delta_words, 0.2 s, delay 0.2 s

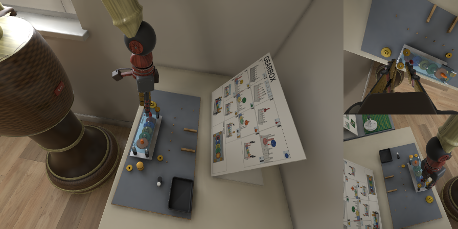R -68 509 397, -1 100 0, 27 0 -96, 28. Base. Camera 606, 5 82 57, 100 -6 0

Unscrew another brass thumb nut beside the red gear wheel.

R down 1 cw 56 close 11 B500500500
